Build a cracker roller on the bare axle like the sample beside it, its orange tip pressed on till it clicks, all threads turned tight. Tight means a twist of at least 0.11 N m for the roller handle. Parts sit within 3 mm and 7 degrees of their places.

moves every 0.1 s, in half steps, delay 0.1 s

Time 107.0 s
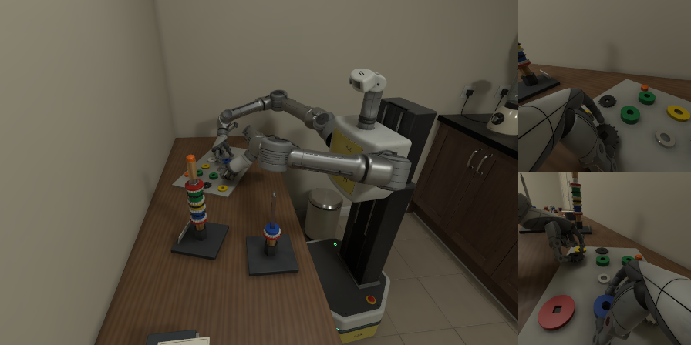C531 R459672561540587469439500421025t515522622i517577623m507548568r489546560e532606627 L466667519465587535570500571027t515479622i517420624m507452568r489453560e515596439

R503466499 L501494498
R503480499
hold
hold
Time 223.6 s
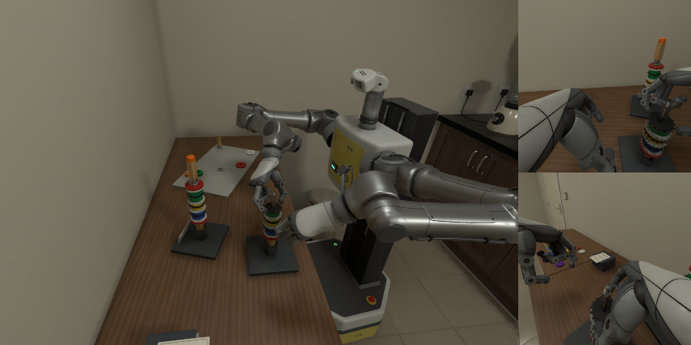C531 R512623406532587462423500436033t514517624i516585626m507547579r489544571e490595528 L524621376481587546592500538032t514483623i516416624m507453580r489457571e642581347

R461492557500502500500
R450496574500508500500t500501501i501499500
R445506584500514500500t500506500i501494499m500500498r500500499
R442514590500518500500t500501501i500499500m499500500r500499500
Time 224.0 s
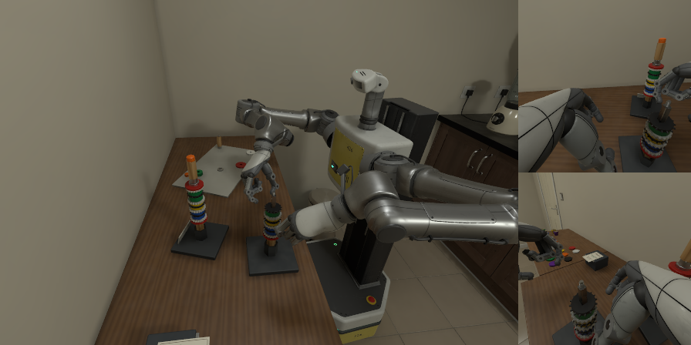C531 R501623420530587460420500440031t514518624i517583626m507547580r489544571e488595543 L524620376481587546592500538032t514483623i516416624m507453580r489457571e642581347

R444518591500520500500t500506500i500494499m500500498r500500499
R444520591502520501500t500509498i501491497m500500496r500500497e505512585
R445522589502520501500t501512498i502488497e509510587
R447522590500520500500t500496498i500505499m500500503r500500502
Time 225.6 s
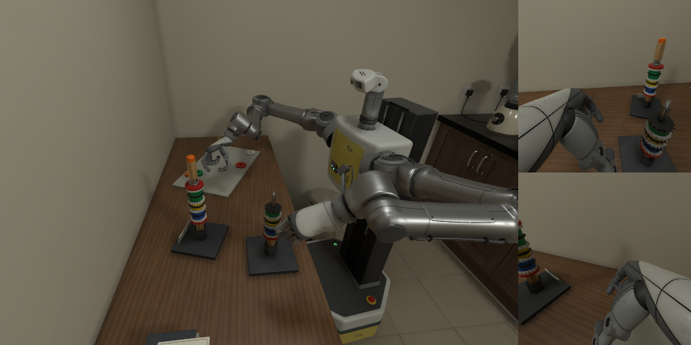C531 R453645495503587450400501494032t514518623i516584624m507547581r489544571e508608606 L524620376481587546592500538032t514483623i516416624m507453580r489457571e643581347

R446532587500520500500e530504535
R447532585499522502500
R447532585499522502500
R447536585502520501500
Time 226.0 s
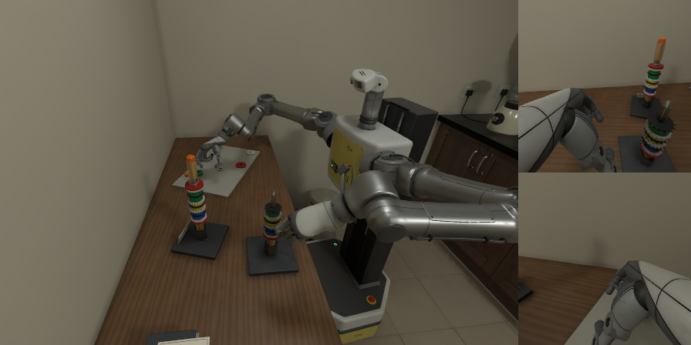C531 R442652511496586450400500508032t514518623i516584624m507547581r489544571e515609614 L524620376481587546592500538032t514483623i516416624m507453580r489457571e643581347

R448538584502520501500
R451538576500520500500
R457538566500518500500
R467534549499512502500e504514504
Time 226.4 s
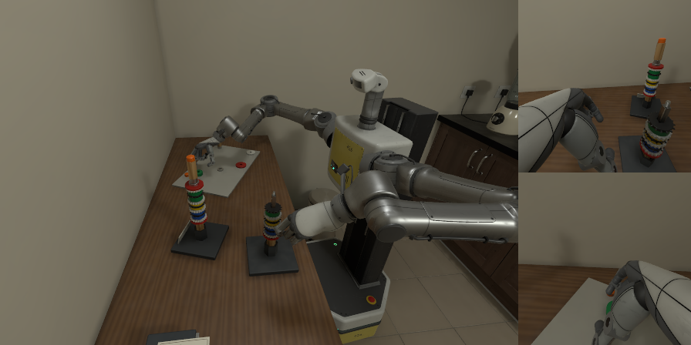C531 R431660528490587451402501522032t514518623i516584624m507547581r489544571e518613617 L524620376481587546592500538032t514483623i516416624m507453580r489457571e643581347

R479530530e502510501
R489518513
R496508504502500501500
hold
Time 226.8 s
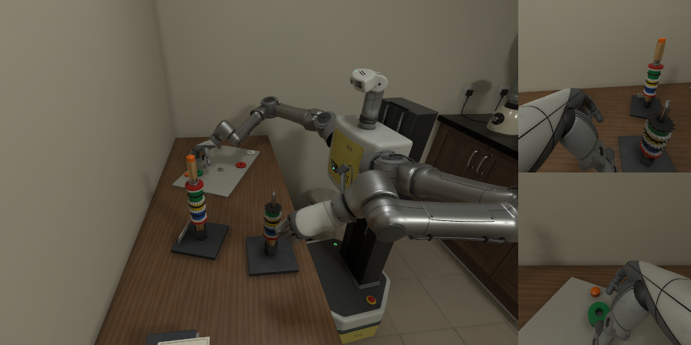C531 R426665533487586451403500525032t514518623i516584624m507547581r489544571e518614617 L524620377481587546592500538032t514483623i516416624m507453580r489457571e643581347

hold
hold
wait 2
R504496497
hold
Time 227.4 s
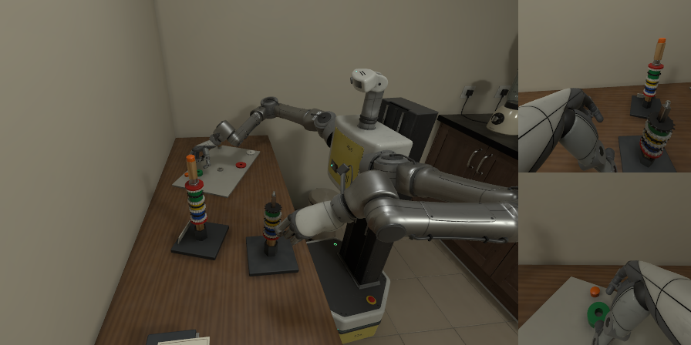C531 R426665533487587452403500525032t514518623i516584624m507547581r489544571e518614617 L524620376481587546592500538032t514483623i516416624m507453580r489457571e643581347

hold
hold
R500514491
R498528481
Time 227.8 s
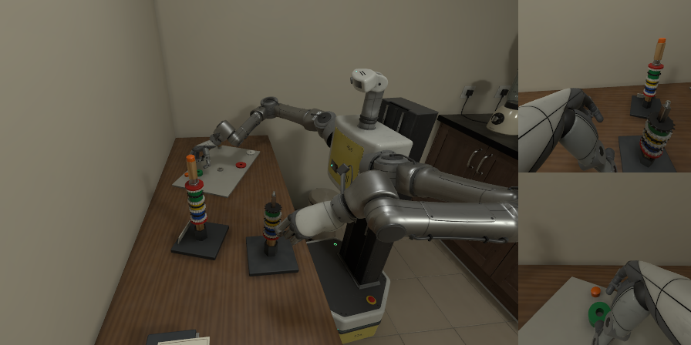C531 R426667532488587452403500525032t514518623i516584624m507547581r489544571e518615617 L524620376481587546592500538032t514483623i516416624m507453580r489457571e643581347

R498532486
R500526496
R502518501
R502510501
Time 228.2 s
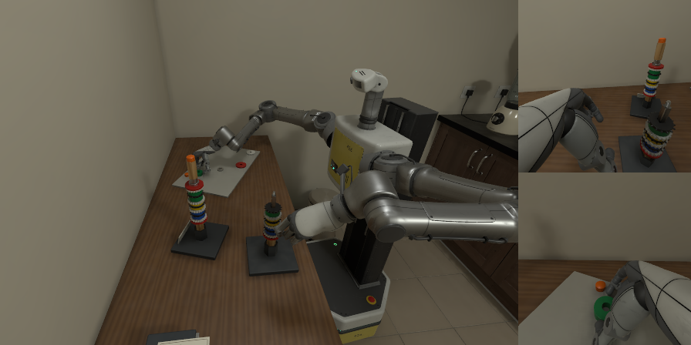C531 R426672530487587452403500525032t514518623i516584624m507547581r489544571e516619615 L524620376481587546592500538032t514483623i516416624m507453580r489457571e643581347

R502504501
hold
hold
Rt501504499i501496499
R502500501t501506499i501495499
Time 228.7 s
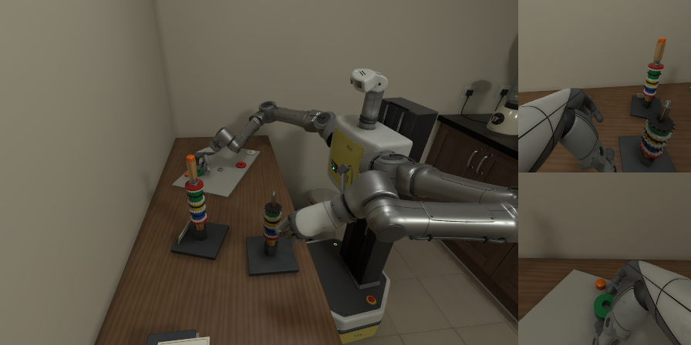C531 R426673530487587452403500525028t515520623i517582624m507547581r489544571e516620615 L524620376481587546592500538032t514483623i516416624m507453580r489457571e643581347

hold
Rt500502500i500496500
Rt499500500i500496499m500500499
Rt500505499i501491497m500500497r500500497
Rt500512498i502488496m500500496
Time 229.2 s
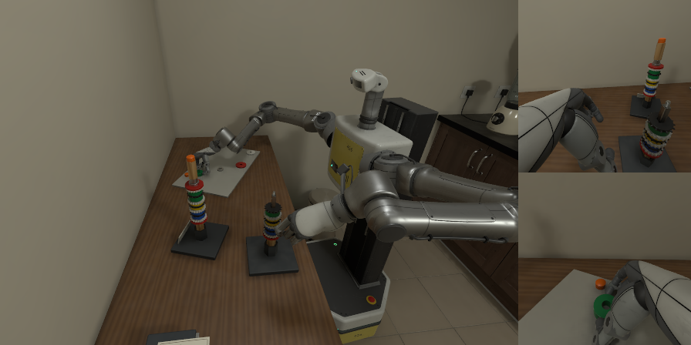C531 R426673530487587452403500525025t515521622i517577623m507547579r489544570e516620615 L524620376481587546592500538032t514483623i516416624m507453580r489457571e643581347

Rt501513498r500500497
Rt501515497i502487497m500500497r500500497
Rt501514497m500500497r500500497
Rt501514497i502486496m500500497r500500497
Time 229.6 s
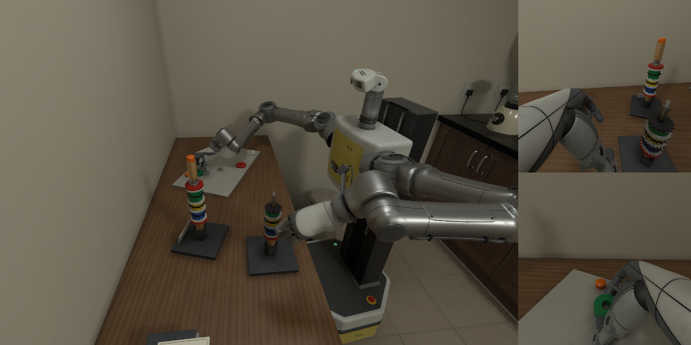C531 R426673530487587452403500525024t515523622i517578623m507547575r489544566e516620615 L524620376481587546592500538032t514483623i516416624m507453580r489457571e643581347

Rt501513497m500500497r500501497
Rt501513497m500500497r500501497
Rt501514497m500500497r500501497
R502496501t501514497m500500497
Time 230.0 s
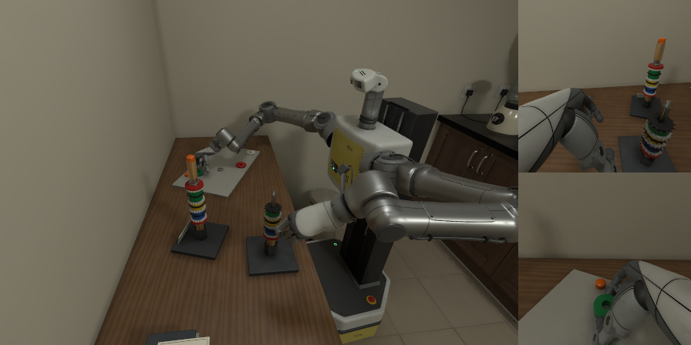C531 R426673530487587452403500525024t515523622i517577623m507547571r489545562e516620615 L524620376481587546592500538032t514483623i516416624m507453580r489457571e643581347

R502492501t500513497m500501497r500501498
R502488501t500513497
R502482501t500513497r500502499
R502474501t500513497
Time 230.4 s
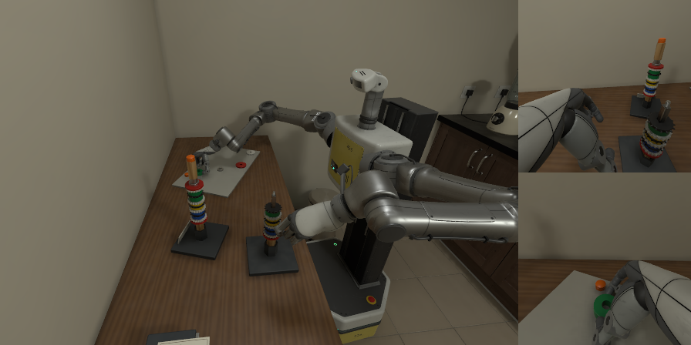C531 R426671530487587452403500525024t515523622i517577623m507548568r489546560e516619615 L524620376481587546592500538032t514483623i516416624m507453580r489457571e643581347

R502464501t500513497
R502466501t500513497
R502480501t500513497
Rt500513497
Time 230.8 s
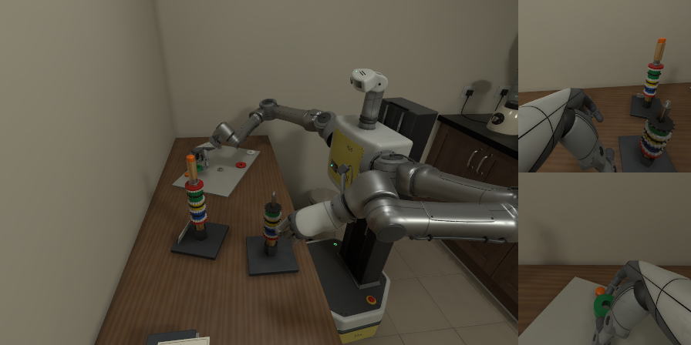C531 R426666530487587452403500525024t515523622i517577623m507548568r489547560e516616615 L524620376481587546592500538032t514483623i516416624m507453580r489457571e643581347

Rt500513497
Rt500513497
R505488494t500513497
R513470482500496500500t500513497
R527454464500488500500t500513497
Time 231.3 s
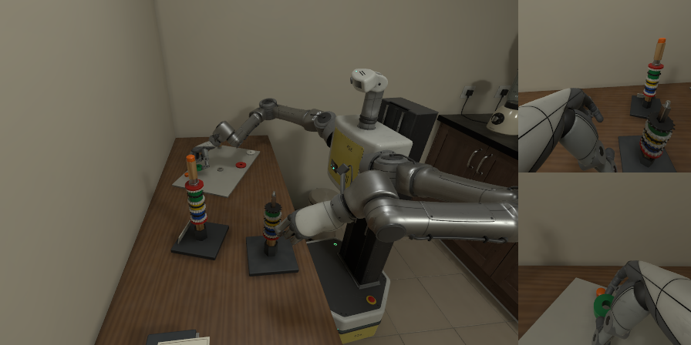C531 R427663528488587452403500524024t515523622i517577623m507548568r489547560e516615615 L524620377481587546592500538032t514483623i516416624m507453580r489457571e643581347

R539444443500482500500t500513497e489468490
R549442428500478500500t500513497
R552442421500476500500t500513497
R553446419500474500500t500513497
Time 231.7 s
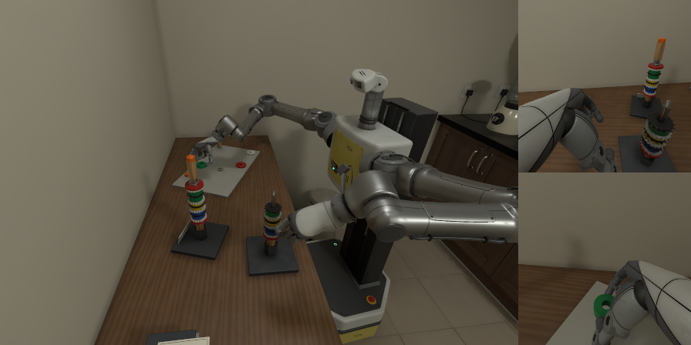C531 R436652514495587451400499510024t515523622i517577623m507548568r489547560e514609612 L524620376481587546592500538032t514483623i516416624m507453580r489457571e643581347

R555450420500474500500t500513497
R555452420498476499500t500513497e475480470
R556452418498476499500t500513497e473474464
R555452420500474500500t500513497e471476459
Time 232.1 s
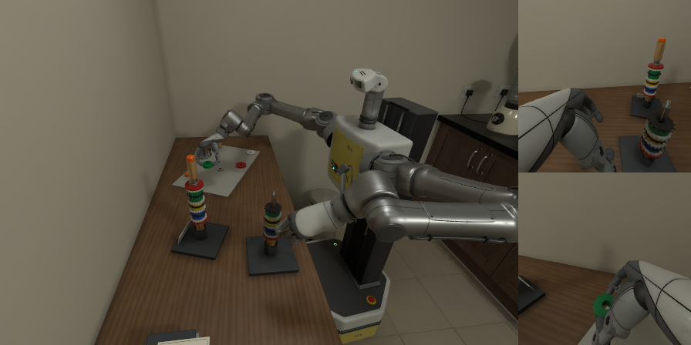C531 R448642497504587450400499492024t515523622i517577623m507548568r489547560e508604606 L524620376481587546592500538032t514483623i516416624m507453580r489457571e643581347

R556454418501474498500t500513497
R554454417500476500500t500513497
R554456417500476500500t500513497
R556456418498476499500t500513497
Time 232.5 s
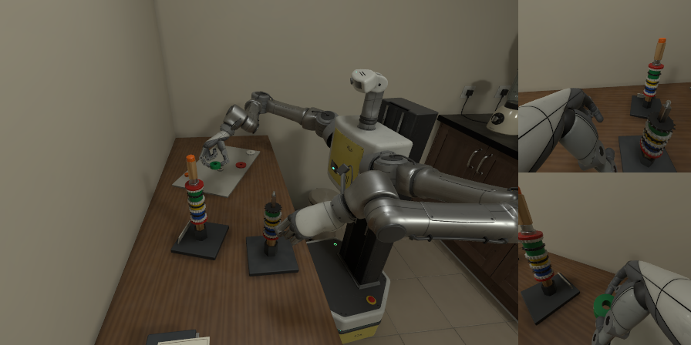C531 R460632479513587453404500474024t515523622i517577623m507548568r489547560e502601596 L524621376481587546592500538032t514483623i516416624m507453580r489457571e643581347

R556456418498474499500t500513497e471474441
R557456416500474500500t500513497
R556458418500476500500t500513497
R557458416498476499500t500513497
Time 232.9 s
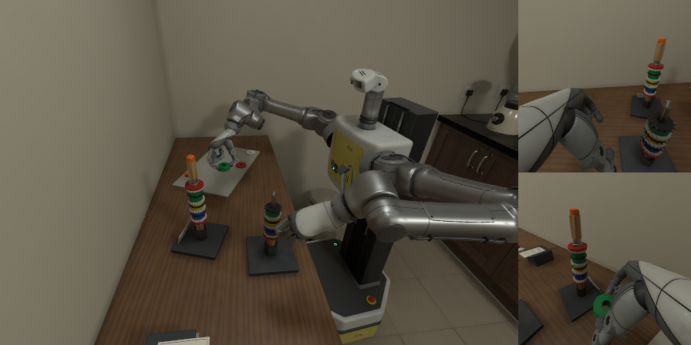C531 R472624461522587456410500456024t515523622i517577623m507548568r489547560e496595583 L524621376481587546592500538032t514483623i516416624m507453580r489457571e643581347

R556458418498476499500t500513497
R556458418500476500500t500513497
R557458416499476502500t500513497
R557460416497476501500t500513497e489474419
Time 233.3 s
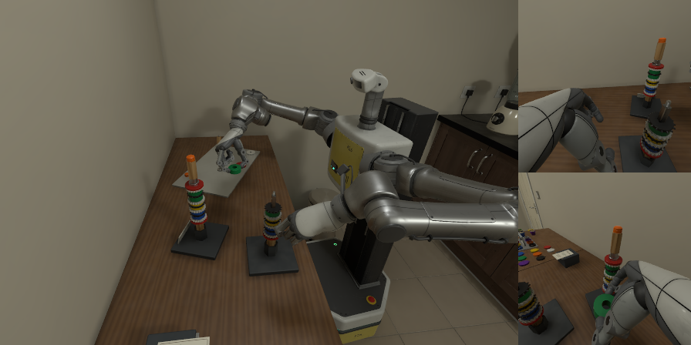C531 R484615442529587461419500441024t515523622i517577623m507548568r489547560e491590566 L524621376481587546592500538032t514483623i516416624m507453580r489457571e643581347

R557462416498476499500t500513497
R557462416498476499500t500513497
R557464416497476501500t500513497
R555470420499478502500t500513497
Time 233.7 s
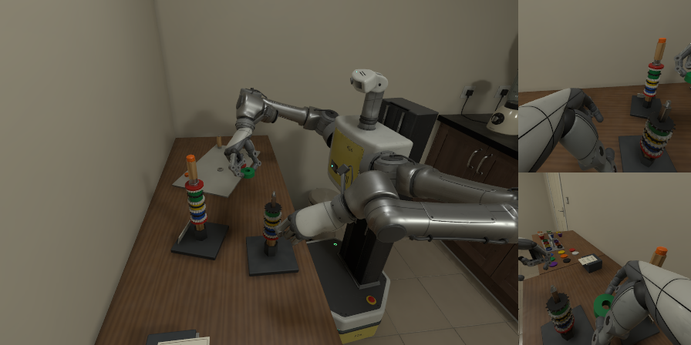C531 R497607422537587467433500426024t515523622i517577623m507548568r489547560e490585548 L524621376481587546592500538032t514483623i516416624m507453580r489457571e643581347

R551480427500480500500t500513497
R542492442498486499500t500513497
R527504462t500513497
R516506481t500513497
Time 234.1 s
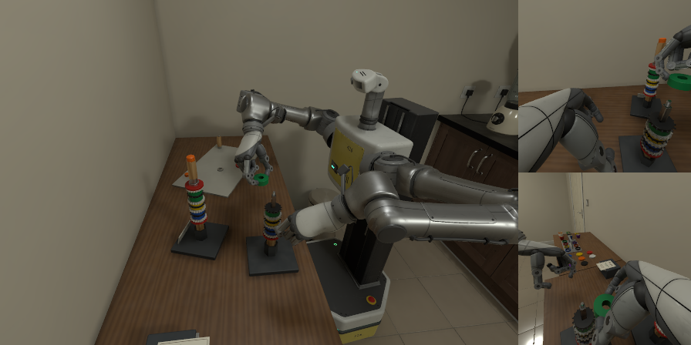C531 R505606411540587470439500420024t515523622i517577623m507548568r489547560e491584534 L524621376481587546592500538032t514483623i516416624m507453580r489457571e642581347

Rt500513497
Rt500513497
Rt500513497
Rt500513497
Rt500513497
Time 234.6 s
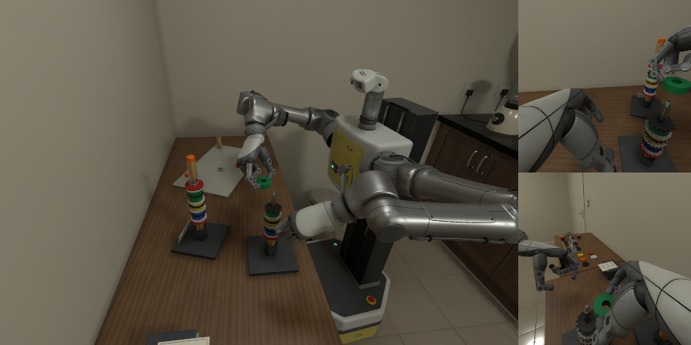C531 R505607410540587470439500421024t515523622i517577623m507548568r489547560e491585533 L524621376481587546592500538032t514483623i516416624m507453580r489457571e643581347

Rt500513497
R502498505t500513497e501494503
Rt500513497
Rt500513497
Rt500513497
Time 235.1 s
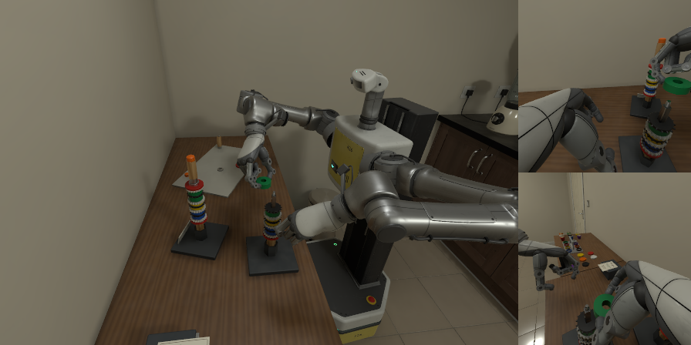C531 R505607410540587470439500421024t515523622i517577623m507548568r489547560e491584534 L524621376481587546592500538032t514483623i516416624m507453580r489457571e643581347

Rt500513497
R504498502t500513497
R514498494t500513497
R526498484t500513497
R535498479t500513497
R535500479t500513497
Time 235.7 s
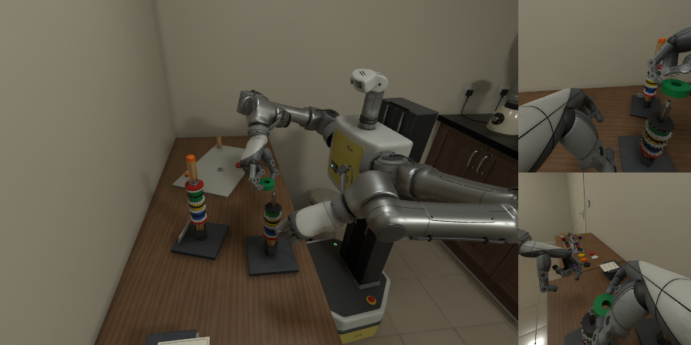C531 R510607407540587470439500421024t515523622i517577623m507548568r489547560e492583530 L524621376481587546592500538032t514483623i516416624m507453580r489457571e643581347

R525500486t500513497
R514502494t500513497
R506504501t500513497
R503506504t500513497
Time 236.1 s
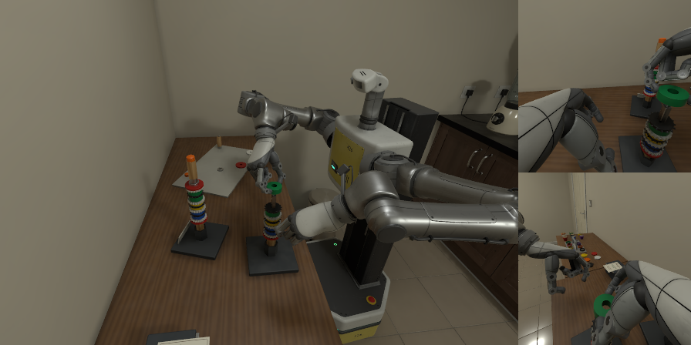C531 R513608405540587470439500421024t515523622i517577623m507548568r489547560e493583527 L524621376481587546592500538032t514483623i516416624m507453580r489457571e642581347

R503512504t500513497
R502516501t500513497
R502518501t500513497
R501518503t500513497
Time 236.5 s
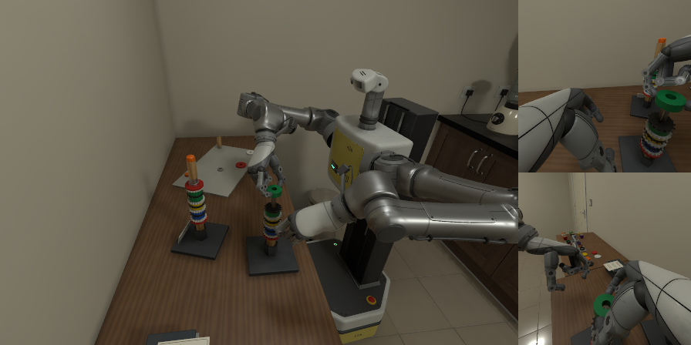C531 R513611404540587470439500421024t515523622i517577623m507548568r489547560e492585527 L524621376481587546592500538032t514483623i516416624m507453580r489457571e642581347

R503522504t500513497
R503526504t500513497
R501534503t500513497
R501540503t500513497
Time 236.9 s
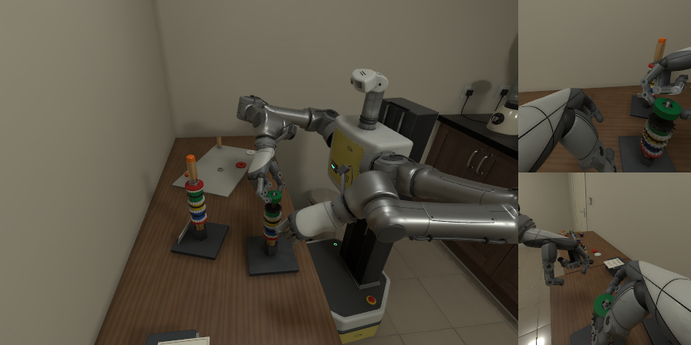C531 R513618405540587470439500421024t515523622i517577623m507548568r489547560e491589528 L524621376481587546592500538032t514483623i516416624m507453580r489457571e642581347

R503532504t500513497
R503516504t500510498i502489497
R501506503t500503499i501496499
Rt500499500i500501500
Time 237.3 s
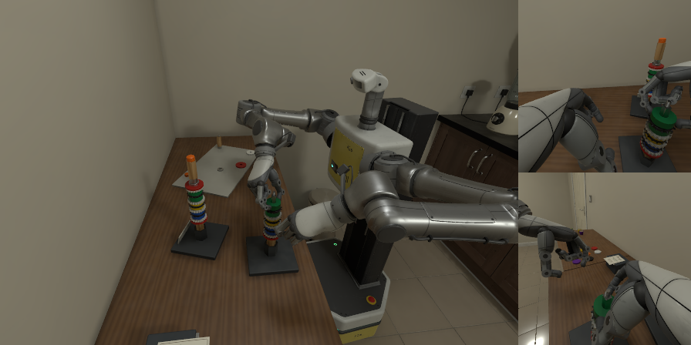C531 R513622405540587470439500421025t515522622i517578623m507548568r489547560e490593528 L524621376481587546592500538032t514483623i516416624m507453580r489457571e643581347

hold
hold
Rt500499500i500501500
Rt499497501i499503500
